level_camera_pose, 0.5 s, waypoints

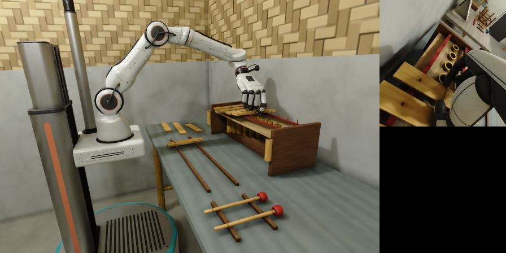R 300 255 1030, 0 100 3, 31 3 -95, 18, tips 24 39 155, 25 94 156, 9 64 89, -15 61 79, -31 59 72. Base. Camera 434, -1 29 96, 100 4 0
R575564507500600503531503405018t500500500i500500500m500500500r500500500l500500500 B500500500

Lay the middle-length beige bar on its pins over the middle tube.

R575564507500600502531502405027t500493501i500504500m500499500l501500500
